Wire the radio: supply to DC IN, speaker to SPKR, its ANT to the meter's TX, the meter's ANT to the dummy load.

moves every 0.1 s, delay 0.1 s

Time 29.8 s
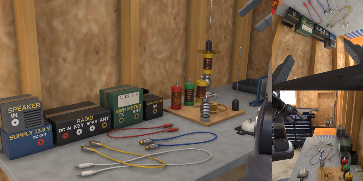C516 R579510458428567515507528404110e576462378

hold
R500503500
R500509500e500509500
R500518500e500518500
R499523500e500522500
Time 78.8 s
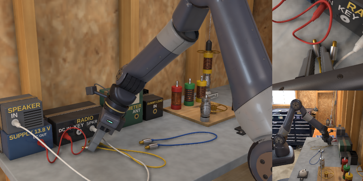C516 R471600448451587498496500600014e542489406

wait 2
R502499500
R504497500
R506492500500501500500
R508488500500503500500
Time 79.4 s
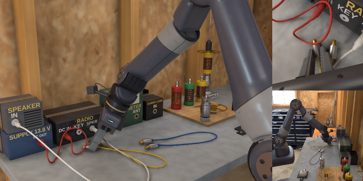C516 R472599448451587498496500600014e543488406

R509482502500507500500
R509477504500511500500
R509476506500515500500
R509477509499520500500
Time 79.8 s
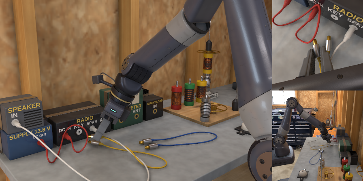C516 R476591450451587504509500600014e548485401

R510479513499525500500
R511482518500527500500
R512486523500528500500
R512488527500529500500
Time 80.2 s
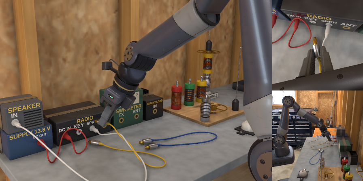C516 R480582456456587522545500589014e554481395

R511492526500526500500
R509494524500522500500
R507496518500516500500
R505497512500510500500
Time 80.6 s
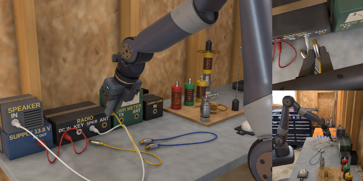C516 R484579467467587535573500568014e554481395

R503498505500505500500
hold
hold
hold
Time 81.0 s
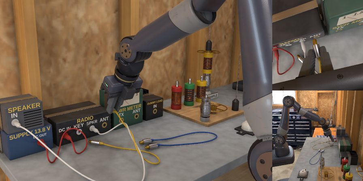C516 R485579469469587538578500563014e553482395

hold
hold
R500500499
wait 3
R501503500
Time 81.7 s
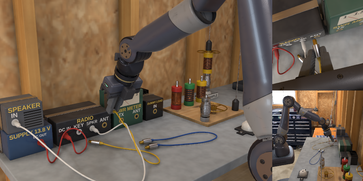C516 R485579469469587538578500563014e553482395

R500507500
R500513501
R500519502
R500522502
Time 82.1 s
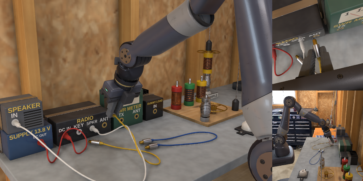C516 R485583469469587538578500563014e552482397

R499522502
R498520502
R498516503
R497509504
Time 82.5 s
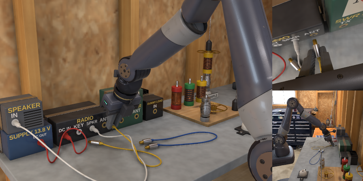C516 R484593470469587538578500563014e547485401

R497504505
R496500506
R495499507
R495499507
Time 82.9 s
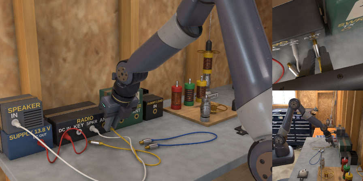C516 R482594473469587538578500563014e545487404

R494499507
R493499509
R492499510
R491499511
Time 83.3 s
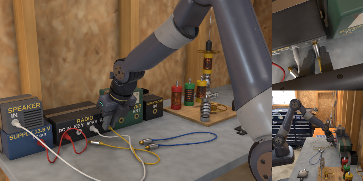C516 R481594475471588536578500563014e543488406

R492500510
R494499508
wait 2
R496499506
R498499503
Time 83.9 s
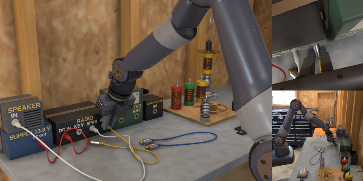C516 R480595475471588536578500563014e543489407

R500499501
R502499499
R502499498
R502499498500500500500
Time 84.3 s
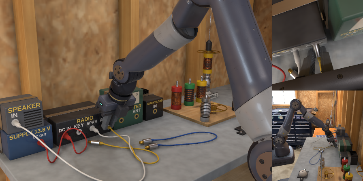C516 R480595475469588537578500563014e543488406

hold
hold
R502499499500500500517
hold
hold
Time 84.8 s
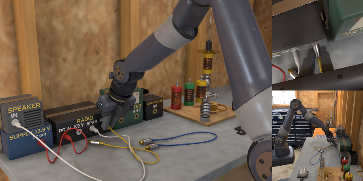C516 R480595475469587538578500563019e543488406

hold
R501498499
R502495498
R502491494500498500497
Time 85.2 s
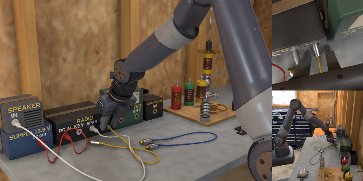C516 R481594475469587538578500563031e544488405

R502485488500495500500
R499483480500491500497
R494485473500485500500
R489492470500481500500
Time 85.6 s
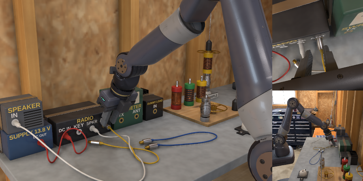C516 R481589470467587535573500568025e547485401

R486500470500479500500
R487504477500482500500
R491505484500488500500
R495504491500493500497
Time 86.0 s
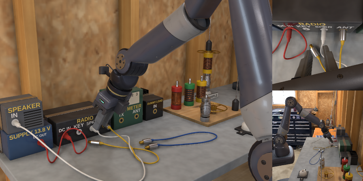C516 R475588458458587525551500586025e549483397

R499501497500497500497
hold
hold
R500499500
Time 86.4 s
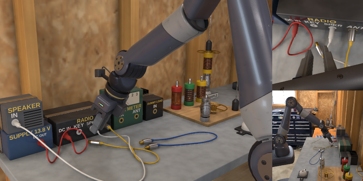C516 R474589456457587522545500589022e548484398

hold
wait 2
R500505498500494501500
R499511497500487501500
R499514497500485500500
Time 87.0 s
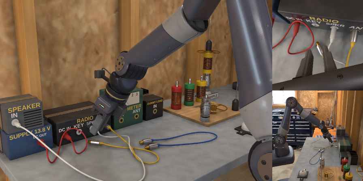C516 R474590455455587519539500592022e548484398

R499513497500485500500
R500509500500490500500
R501505503
R501503504500499500500
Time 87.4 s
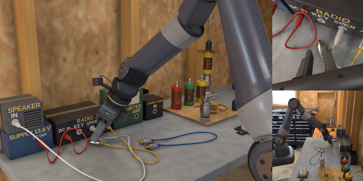C516 R473595455452587511522500597022e545486403

R501503505
R501505504
R501507501
R500507499
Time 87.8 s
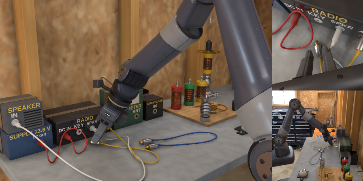C516 R474597456452587510522500598022e544487405

R500507498
R500506499
R501504500
R501502500
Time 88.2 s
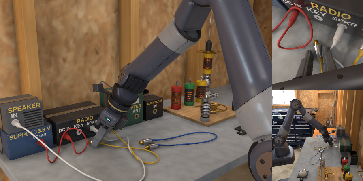C516 R473600456452587511522500598022e543488406

hold
hold
R501501500500500500478
hold
R500501499
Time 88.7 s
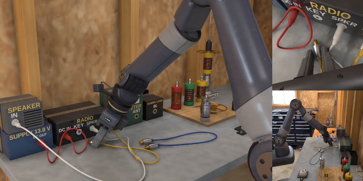C516 R474600456452587511522500598015e543488406

hold
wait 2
R501499498
R502496498
R503489498500501500500
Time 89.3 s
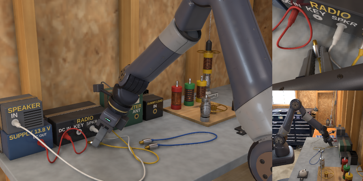C516 R474600456452587511522500598014e543488406

R505483498500503500500
R508477499500506500500
R512474503500510500500
R517474509500515500500
